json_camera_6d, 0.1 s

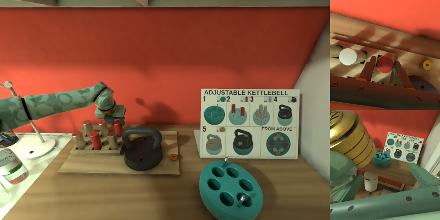R 322 300 -74, -23 -33 91, 89 -45 6, 110. L -227 62 671, 0 56 83, 100 1 0, 41. Base. Head 22 31. Camera 500, 0 -86 -52
{"right": {"position": [0.322, 0.300, -0.074], "rotation": [-0.392, -0.829, -0.400, 0.891, -0.450, 0.059], "gripper": 0.110}, "left": {"position": [-0.227, 0.062, 0.671], "rotation": [0.008, -0.830, 0.557, 1.000, 0.007, -0.003], "gripper": 0.041}, "base": [0.000, 0.000, 0.000], "head": [0.381, 0.544]}

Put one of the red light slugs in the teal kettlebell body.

{"right": {"position": [0.322, 0.300, -0.074], "rotation": [-0.392, -0.829, -0.400, 0.891, -0.450, 0.059], "gripper": 0.110}, "left": {"position": [-0.228, 0.062, 0.671], "rotation": [0.007, -0.831, 0.557, 1.000, 0.006, -0.004], "gripper": 0.029}, "base": [0.000, 0.000, 0.000], "head": [0.380, 0.545]}
